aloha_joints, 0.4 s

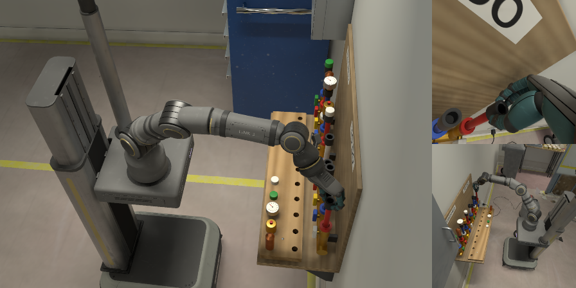R joints 33 38 29 57 -38 53 36, 634 -201 284, 6 -1 -100, 80 -60 6, 19, tips 13 22 105, 20 54 106, 5 54 105. Torso joints 453. Base. Camera 516 -925 1348, -15 64 -76, 99 15 -7
[0.580, 0.669, 0.512, 0.993, -0.671, 0.926, 0.621, 0.24, 0.013, 0.022, 0.105, 0.020, 0.054, 0.106, 0.005, 0.054, 0.105, 0.453, 0.000, 0.000, 0.000]

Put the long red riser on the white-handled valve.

[0.579, 0.669, 0.513, 0.990, -0.669, 0.930, 0.620, 0.23, 0.013, 0.021, 0.105, 0.021, 0.054, 0.105, 0.006, 0.054, 0.105, 0.452, 0.000, 0.000, 0.000]
